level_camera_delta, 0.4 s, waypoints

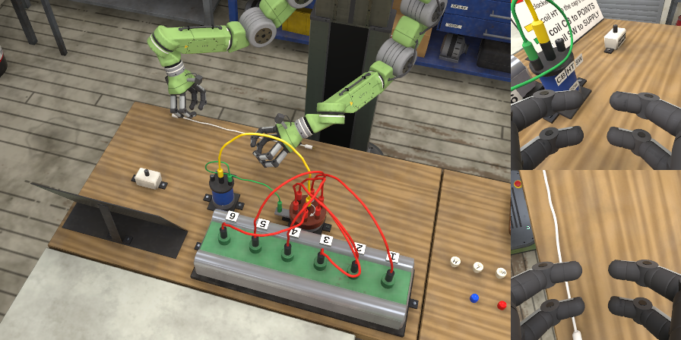R -226 1347 1270, 28 91 -30, -48 -13 -86, 21, tips 18 -19 131, 18 19 131, -18 18 130, -18 -18 130. L -33 1320 1077, -87 43 -23, -19 12 97, 21, tips 18 19 131, 18 -19 131, -18 -19 131, -18 18 131. Base. Camera 2252, -2 79 61, 100 2 0

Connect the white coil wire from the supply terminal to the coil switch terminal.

R449520549529482533501t500499500i500500500m500501500r500500500 L538512566503517450501t500500500i500500500m500500500r500500500 B500500500
